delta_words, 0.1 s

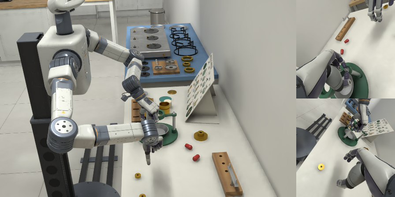R -30 921 1220, 0 100 0, 14 0 99, 68, tips 15 5 125, 24 88 126, 6 87 125, -10 40 66, -21 39 59. L -29 926 1487, -1 100 -1, -89 -1 46, 7, tips 17 -28 107, 19 -56 108, 7 -44 68, -10 -41 60, -21 -40 54. Base. Camera 1047, -2 47 88, 100 4 0

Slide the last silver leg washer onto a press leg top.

R left 27 down 31 away 4 ccw 5 close 21t500512500i500489500m500490500r500500500l500500500 L up 2 tipaway 0 open 8t500502500i498488500m500500504r500500503l500500503 B500500500
